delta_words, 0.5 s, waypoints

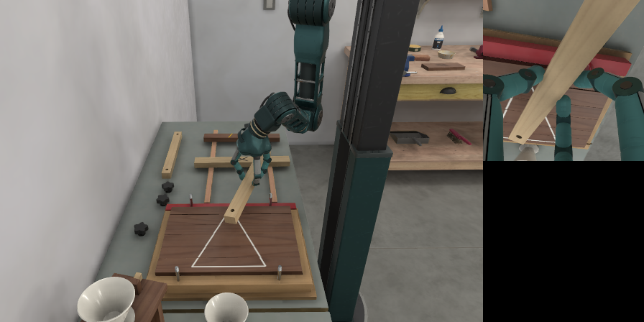R 32 597 892, 0 100 -1, 94 0 -35, 33, tips 0 -32 153, 18 10 150, -18 10 150. Base. Camera 739, 0 52 86, 100 1 0

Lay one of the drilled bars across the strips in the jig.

R right 60 down 12 near 132 tipnear 5 ccw 19 tipleft 9 close 15t500519493i487492493m513493493 B500500500
